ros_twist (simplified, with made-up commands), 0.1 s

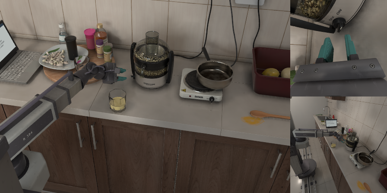R 678 -282 949, 58 -69 -44, -75 -24 -62, 30. Base. Camera -596 -655 1892, 76 15 -63, 20 -98 0

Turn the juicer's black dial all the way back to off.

twist: {linear: {x: 0.000, y: 0.000, z: 0.000}, angular: {x: 0.00, y: 0.00, z: 0.00}}
gripper: {position: 0.030}
cmd_vel: {linear: {x: 0.000, y: 0.000}, angular: {z: 0.00}}
